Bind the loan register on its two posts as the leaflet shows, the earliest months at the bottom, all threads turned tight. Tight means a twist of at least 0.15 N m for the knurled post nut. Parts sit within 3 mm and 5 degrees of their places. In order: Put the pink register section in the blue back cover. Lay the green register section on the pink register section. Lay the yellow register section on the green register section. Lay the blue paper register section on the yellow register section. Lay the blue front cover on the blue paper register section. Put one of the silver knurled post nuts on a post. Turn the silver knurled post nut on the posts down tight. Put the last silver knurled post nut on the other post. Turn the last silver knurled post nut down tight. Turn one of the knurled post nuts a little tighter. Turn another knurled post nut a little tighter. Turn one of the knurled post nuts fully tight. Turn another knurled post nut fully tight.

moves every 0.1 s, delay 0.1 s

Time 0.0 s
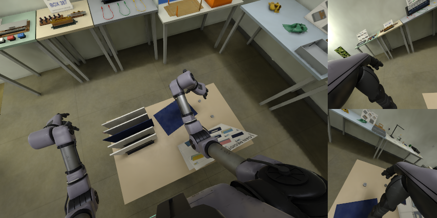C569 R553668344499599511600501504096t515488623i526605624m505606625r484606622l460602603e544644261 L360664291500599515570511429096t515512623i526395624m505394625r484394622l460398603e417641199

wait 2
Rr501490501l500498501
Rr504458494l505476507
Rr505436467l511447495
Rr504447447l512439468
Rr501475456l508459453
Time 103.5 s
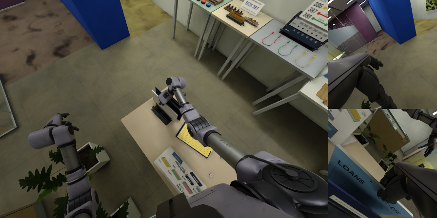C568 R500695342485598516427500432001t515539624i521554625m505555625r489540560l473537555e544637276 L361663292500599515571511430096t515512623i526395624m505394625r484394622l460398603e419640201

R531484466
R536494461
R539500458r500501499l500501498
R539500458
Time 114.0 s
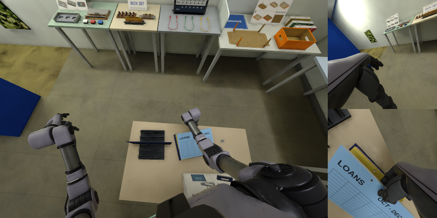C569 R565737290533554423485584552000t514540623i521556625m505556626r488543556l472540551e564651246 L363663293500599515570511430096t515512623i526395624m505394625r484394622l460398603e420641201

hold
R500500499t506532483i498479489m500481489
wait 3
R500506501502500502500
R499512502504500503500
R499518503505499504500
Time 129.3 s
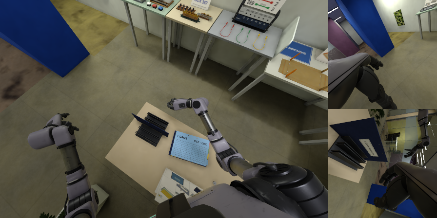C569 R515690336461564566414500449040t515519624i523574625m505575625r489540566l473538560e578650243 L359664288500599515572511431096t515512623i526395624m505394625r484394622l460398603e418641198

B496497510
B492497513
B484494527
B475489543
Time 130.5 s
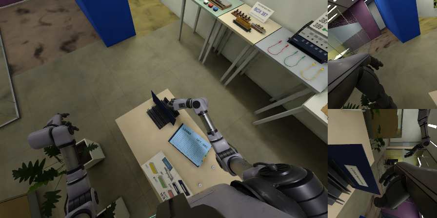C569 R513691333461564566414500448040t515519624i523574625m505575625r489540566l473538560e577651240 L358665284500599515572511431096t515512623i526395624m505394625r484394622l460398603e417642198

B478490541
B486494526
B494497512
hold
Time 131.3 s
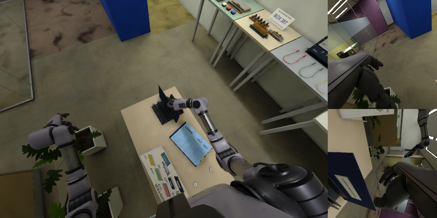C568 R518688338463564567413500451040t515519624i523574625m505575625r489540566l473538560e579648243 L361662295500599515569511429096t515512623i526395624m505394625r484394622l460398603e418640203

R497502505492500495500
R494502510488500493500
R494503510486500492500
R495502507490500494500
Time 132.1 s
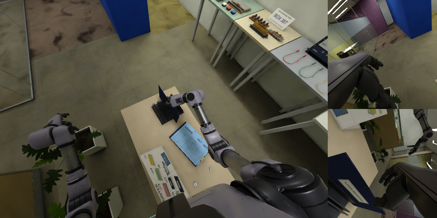C568 R516690341470579553413500451040t515519624i523574625m505575625r489540566l473538560e570648253 L362662295500599515569511429096t515512623i526395624m505394625r484394622l460398603e418640203

R494504509487500492500t500505500i500495500m500495500
R491503514484500491500t500505500
R492504512483500491500t500505500i500495500m500495500
R493505512482500490500t500504500i500495500m500495500
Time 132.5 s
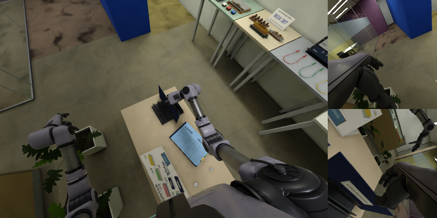C568 R514692344479590538413500451032t515523624i522570625m505570625r489540566l473538560e563645261 L361662295500599515569511429096t515512623i526395624m505394625r484394622l460398603e418640203

R492505512483499490500t500504500i500495500m500495500
R492507511484499490500t500504500i500495500m500495500
R493510510486500491500t500504500i500495500m500495500
R494516508491500494500t500504500i500495500m500495500
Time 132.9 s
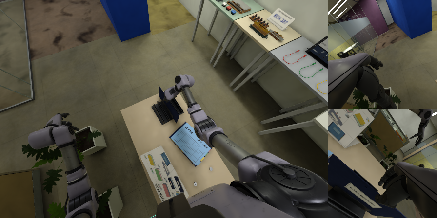C568 R511696349493599513413500450020t515528624i522563625m505564625r489540566l473538560e549633281 L361662295500599515570511429096t515512623i526395624m505394625r484394622l460398603e418640203

R497522505t500504500i499495500m500495500
R499520501499500499500t500504500i499494500m500495500
R500513500t500504500i499494500m500495500
Rt500504500i499494500m500495500
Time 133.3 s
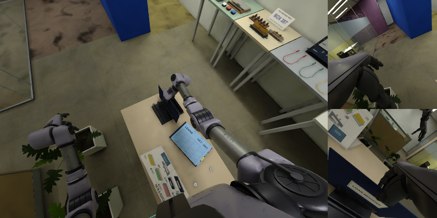C568 R510703350495599509413500450010t515533624i521557626m505558625r489540566l473538560e546627287 L361662295500599515569511429096t515512623i526395624m505394625r484394622l460398603e418640203

Rt500504500i499494500m500495500
Rt500505500m500495500
Rt500505500i500497499m500496500
Rt500501500i500497499m500499500
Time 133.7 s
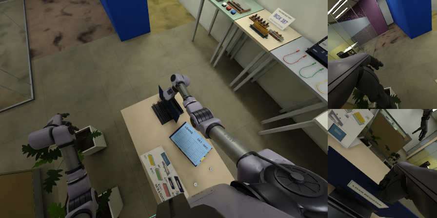C568 R510703350495599509413500450000t515537625i521552626m505553626r489540566l473538560e545626288 L361662295500599515569511429096t515512623i526395624m505394625r484394622l460398603e418640203

Rt501514495i499490496m500494496r500500499l500500499
Rt503528486i499484493m500488492r500500497l500500497
Rt505538478i498479490m500483489
Rm500485491r500500497
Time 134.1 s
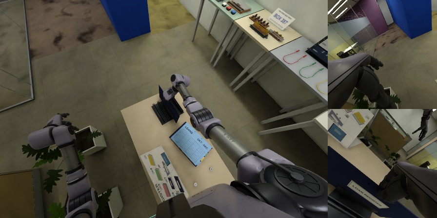C568 R510704350495599509413500450000t515538624i521549625m505550624r489540564l473538558e545626288 L361662295500599515569511429096t515512623i526395624m505394625r484394622l460398603e418640203

R500500501t506538479i498479490m500485491r500500497l500500498
Rl500500498
Rm500484491r500500497l500500498
Rr500500497l500500498
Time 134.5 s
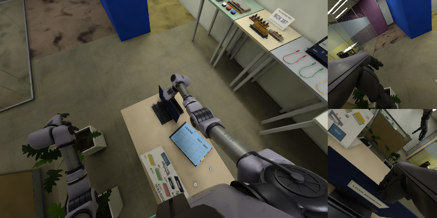C568 R510704350495599509413500450000t514538624i521550625m505550624r489540561l473538555e545626288 L361662295500599515569511429096t515512623i526395624m505394625r484394622l460398603e418640203

hold
R500500501r500501497l500501498
R500500502
hold
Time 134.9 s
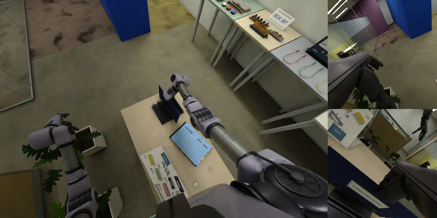C568 R510704350495599509413500450000t514538624i521550625m505550624r488541557l473538553e545626288 L361662295500599515569511429096t515512623i526395624m505394625r484394622l460398603e418640203

Rr500501499l500501498
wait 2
R500493501
R500485501
R500472501
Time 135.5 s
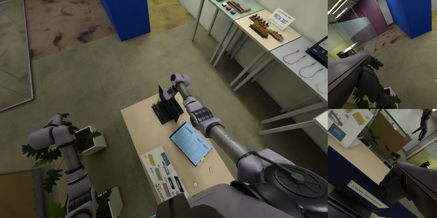C568 R510702350495599509413500450000t514538624i521550625m505550624r488542556l472539551e546627287 L361662295500599515569511429096t515512623i526395624m505394625r484394622l460398603e418640203

R501464498
R508463487
R516471473
R524485459
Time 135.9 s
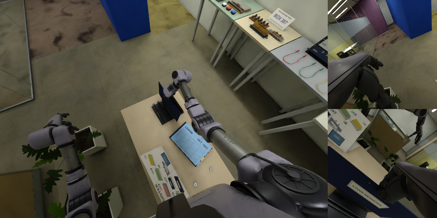C568 R511689349495599510413500450000t514538624i521550625m505550624r488542556l472539551e549632282 L361662295500599515569511429096t515512623i526395624m505394625r484394622l460398603e418640203

R528496453t507538479m500485491r500501500l500501500
R530501449
R530501450
R529501451
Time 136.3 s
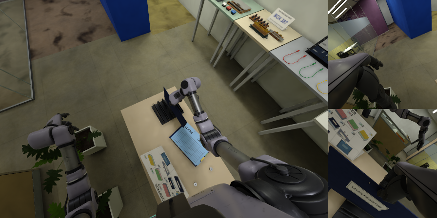C568 R522685330495599510413501450000t515538624i521550625m505550625r488543556l472540551e562644264 L361662295501599515569510429096t515512623i526395624m505394625r484394622l460398603e418639203

R529501450
R530501449
R529501450
R529501451
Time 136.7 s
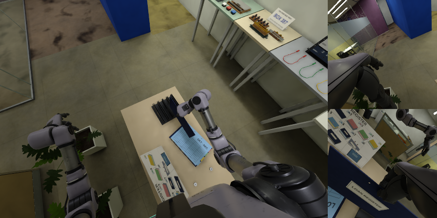C568 R533685310495599510413501450000t515538624i521550625m505550625r488543556l472540551e579648245 L361662295501599515569510429096t515512623i526395624m505394625r484394622l460398603e418639203

R529501450
R529501451499501500500
R528501453498503500500
R522501463497509498500
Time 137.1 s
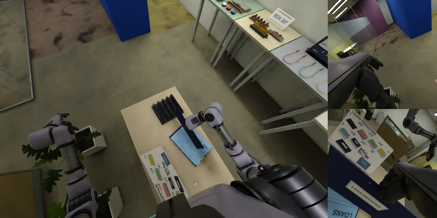C568 R547686286496599510413501451000t515538624i521550625m505550625r488543556l472540551e608638224 L361662295501599515569510429096t515512623i526395624m505394625r484394622l460398603e418639203

R514502476496514496500
R506504488495517495500
R503504494495518494500
R501504498496519494500
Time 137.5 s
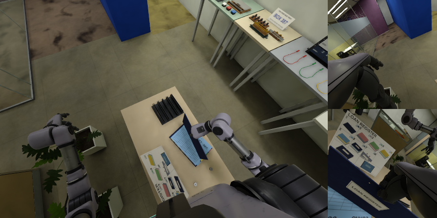C568 R552687277503600504405504470000t515538624i521550625m505550625r488543556l472540551e613633216 L361662295501599515569511429096t515512623i526395624m505394625r484394622l460398603e418640203

R501504498496518494500
R501504498495518494500
R501503499495518494500t508538479
R501503499496518494500
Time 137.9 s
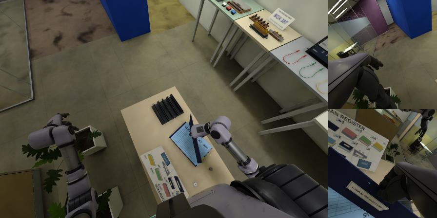C568 R553689276510599496401510492000t515538624i521550625m505550625r488543556l472540551e609635212 L361662295500599515569511429096t515512623i526395624m505394625r484394622l460398603e418640203

R502504499496518494500
R502504498496518494500
R502504499496519494500
R501504499495519494500
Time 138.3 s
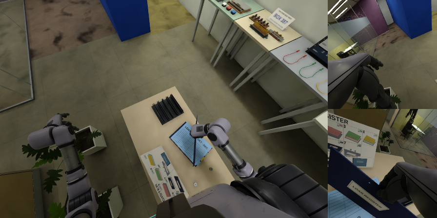C568 R554690275516598485404519521000t515538624i521550626m505550624r488543556l472540551e601638206 L362662295500599515569511429096t515512623i526395624m505394625r484394622l460398603e418640203

R501504499495518494500
R502503499496517493500
R502503498496518493500
R502503499496518494500
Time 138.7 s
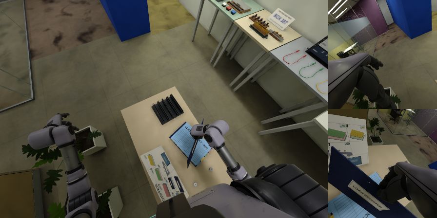C568 R555692274519595475413528541000t515538624i521550626m505550624r488543556l472540551e595640203 L361662295500599515569511429096t515512623i526395624m505394625r484394622l460398603e418640203

R502504499495518494500
R502504499495518494500
R502504498495518494500
R502504498496518494500
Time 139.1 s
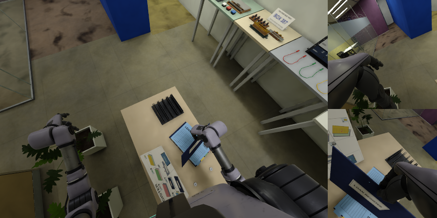C568 R555694273518591462432539561000t516538624i521550626m505549624r488543556l472540551e587642201 L361662295500599515569511429096t515512623i526395624m505394625r484394622l460398603e418640203

R502504499496518493500
R502504499495518493500
R503504499495518494500
R503504499496518494500
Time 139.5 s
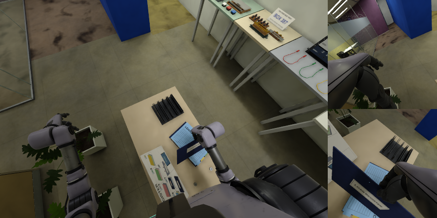C568 R556695272515586452454549574000t516538624i521550626m505549624r488543556l472540551e581643200 L361662295500599515569511429096t515512623i526395624m505394625r484394622l460398603e418640203

R503504498496518494500
R502504498495518494500
R503504499495517494500i498478489m500487492
R503503499496515495500
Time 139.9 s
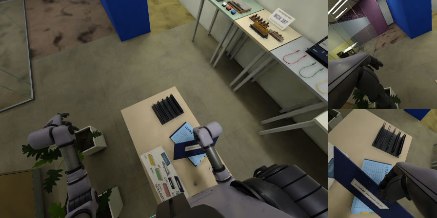C568 R557697271509583445475556579000t516538624i521550626m505549624r488543556l472540551e578644200 L361662295500599515569511429096t515512623i526395624m505394625r484394622l460398603e418640203

R502502499497512496500
R501502499498509497500
R501501500498506498500
hold
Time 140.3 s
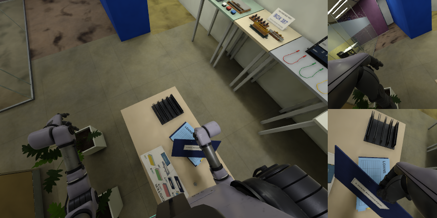C568 R558698270502580440495560580000t516538624i521551626m505549624r488543556l472540551e576645201 L361662295500599515569511429096t515512623i526395624m505394625r484394622l460398603e418640203

R501500500499501499500
hold
hold
B501500499
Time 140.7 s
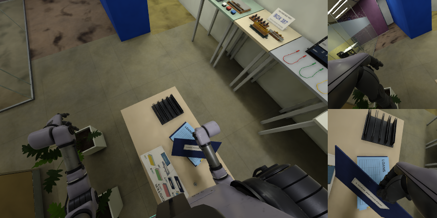C568 R558698270502579439497561579000t516538624i521551626m505549624r488543556l472540551e576645201 L361662295500599515569511429096t515512623i526395624m505394625r484394622l460398603e418640203

B505502491
B512506476
B521510458
B530512444
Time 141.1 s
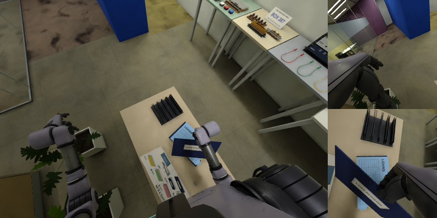C568 R558698270502579439498561579000t516538624i521551626m505549624r488543556l472540551e575645201 L362662297501599515569510428096t515512623i526395624m505394625r484394622l460398603e417640204

B535514434
B537515429
B536515429
B533514436
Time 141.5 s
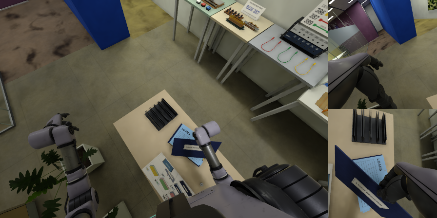C569 R557703271500579439499561579000t516538624i521551626m505549624r488543556l472540551e573650202 L361666301501599515567511427096t515512623i526395624m505394625r484394622l460398603e415644207

B528511447
Rt505538478m500488493 B520508461
B511505478
B505503489
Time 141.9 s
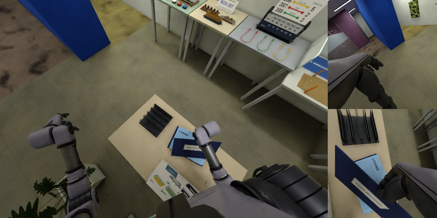C569 R555698267502579439497561579000t516538624i521551626m505549624r488543556l472540551e573645198 L359661293500599515569511428096t515512623i526395624m505394625r484394622l460398603e415639200

B505506485
B512512469
B519519451
B525524439
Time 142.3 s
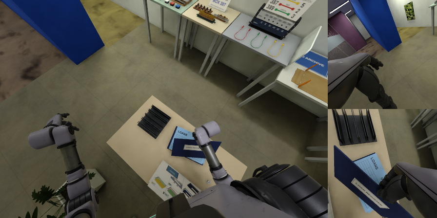C569 R561700268502579439497561579000t515538624i521551626m505549624r488543556l472540551e578647200 L364664292500599515570510429096t515512623i526395624m505394625r484394622l460398603e421641201

B528527432
B529527429
B528526432
B525523440
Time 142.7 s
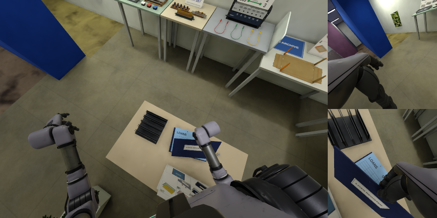C568 R556698269499579439500561579000t515538624i521551626m505549624r488543556l472540551e569645199 L361661304501599515566511426096t515512623i526395624m505394625r484394622l460398603e411639212

B519519453
B512512468
B506506484
hold
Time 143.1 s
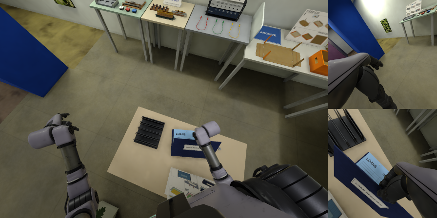C569 R558699270502579439497561579000t515538624i521551626m505549624r488543556l472540551e576646201 L362662295500599515569510429096t515512623i526395624m505394625r484394622l460398603e418640203

hold
hold
hold
hold
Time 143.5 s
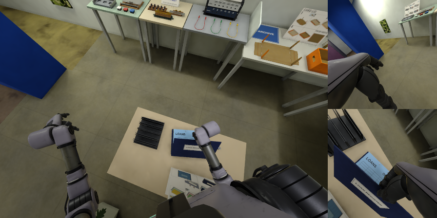C569 R558699270503579439496561579000t515538624i521551626m505549624r488543556l472540551e577646202 L362662294500599515570511429096t515512623i526395624m505394625r484394622l460398603e419640202

R500505502
R500512504500499499500
R500517505
R499519505500499499500
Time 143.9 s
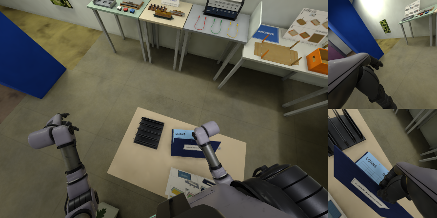C569 R558702271504579439496561579000t515538624i521551626m505549624r488543556l472540551e576646203 L362662294500599515570511429096t515512623i526395624m505394625r484394622l460398603e419640202

R500514503
R500509502499500499500
R500507505498500499500
R500509511497500500500
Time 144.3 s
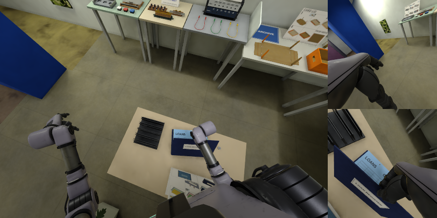C569 R558707272505579438496562579000t515538624i521551626m505549624r488543556l472540551e575647204 L362662294500599515570511429096t515512623i526395624m505394625r484394622l460398603e419640202

R502514519495501500500
R503520525492502500500
R502526530490502499500
R501530530490502499500
